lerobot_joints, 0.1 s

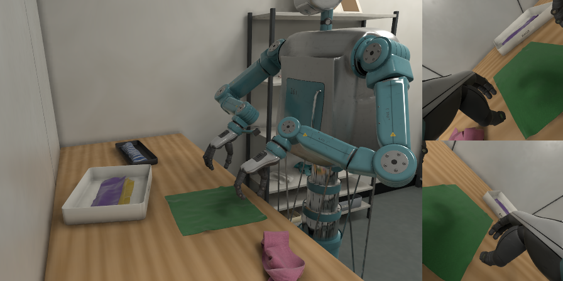R joints 45 41 -84 127 2 -88 87, 382 -133 96, 9 -1 -100, 100 -5 9, 42, tips 15 18 124, 21 76 125, 4 76 125. L joints 21 33 -55 126 -3 -83 58, 389 118 97, 8 0 -100, -99 7 -8, 42, tips 15 -18 124, 21 -75 125, 4 -75 125. Torso joints 367. Base. Camera 839 903 532, -37 -89 -29, -92 39 -2
{"right_j1.pos": 44.7, "right_j2.pos": 41.1, "right_j3.pos": -83.6, "right_j4.pos": 127.3, "right_j5.pos": 2.1, "right_j6.pos": -87.9, "right_j7.pos": 86.9, "right_grip.pos": 44, "right_thumb_x.pos": 14.7, "right_thumb_y.pos": 18.4, "right_thumb_z.pos": 124.0, "right_index_x.pos": 21.2, "right_index_y.pos": 75.5, "right_index_z.pos": 125.0, "right_middle_x.pos": 4.4, "right_middle_y.pos": 75.5, "right_middle_z.pos": 125.2, "left_j1.pos": 20.9, "left_j2.pos": 32.7, "left_j3.pos": -55.0, "left_j4.pos": 125.6, "left_j5.pos": -2.8, "left_j6.pos": -83.0, "left_j7.pos": 58.2, "left_grip.pos": 44, "left_thumb_x.pos": 14.8, "left_thumb_y.pos": -17.9, "left_thumb_z.pos": 124.0, "left_index_x.pos": 21.2, "left_index_y.pos": -75.3, "left_index_z.pos": 125.1, "left_middle_x.pos": 4.2, "left_middle_y.pos": -75.5, "left_middle_z.pos": 125.3, "t1.pos": 367.0, "forward.pos": 0.0, "left.pos": 0.0, "turn_left.pos": 0.0}

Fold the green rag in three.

{"right_j1.pos": 47.8, "right_j2.pos": 40.7, "right_j3.pos": -79.9, "right_j4.pos": 122.3, "right_j5.pos": 9.0, "right_j6.pos": -84.7, "right_j7.pos": 83.9, "right_grip.pos": 45, "right_thumb_x.pos": 14.9, "right_thumb_y.pos": 18.3, "right_thumb_z.pos": 124.0, "right_index_x.pos": 21.2, "right_index_y.pos": 75.6, "right_index_z.pos": 125.0, "right_middle_x.pos": 4.4, "right_middle_y.pos": 75.6, "right_middle_z.pos": 125.2, "left_j1.pos": 25.6, "left_j2.pos": 30.7, "left_j3.pos": -52.2, "left_j4.pos": 119.7, "left_j5.pos": 3.0, "left_j6.pos": -81.8, "left_j7.pos": 55.0, "left_grip.pos": 45, "left_thumb_x.pos": 14.9, "left_thumb_y.pos": -17.9, "left_thumb_z.pos": 124.0, "left_index_x.pos": 21.2, "left_index_y.pos": -75.2, "left_index_z.pos": 125.1, "left_middle_x.pos": 4.3, "left_middle_y.pos": -75.4, "left_middle_z.pos": 125.3, "t1.pos": 367.0, "forward.pos": 0.1, "left.pos": 0.2, "turn_left.pos": 0.0}
